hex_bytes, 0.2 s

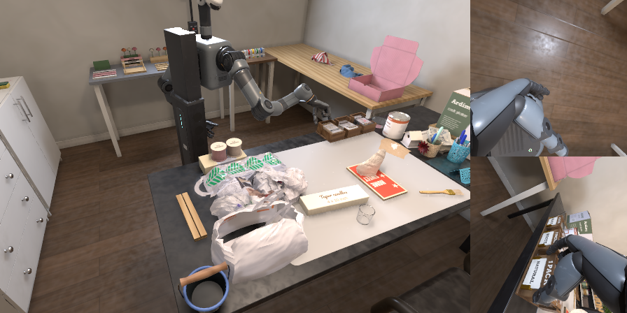R 516 755 1379, 19 83 -52, 96 -5 27, 53, tips 17 0 124, 28 94 125, 6 44 74, -13 40 66. L -178 1068 1825, 90 41 -14, 36 -89 -28, 96, tips 17 13 122, 29 -106 123, 6 -107 125, -18 -107 121. Base. Camera 1570, -1 59 81, 100 1 0

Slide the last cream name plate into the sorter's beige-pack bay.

7D68007848217FA7EA724800800800800800800800800800800800800800800800800800800000800800800800800800800800800800800800800800800
